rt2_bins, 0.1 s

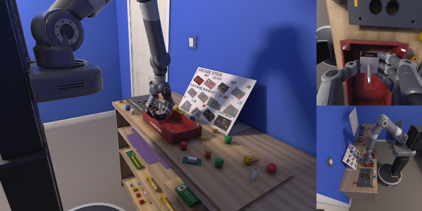R 506 114 69, 0 0 -100, 100 -4 0, 44, tips 0 -34 175, 30 31 178, 0 33 178, -30 31 178. Base. Camera -5 -688 477, 49 79 -36, 85 -53 1

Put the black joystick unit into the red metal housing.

0 128 128 125 128 128 128 207 128 128 128 128 128 128 128 128 128 128 128 128 128 128 128
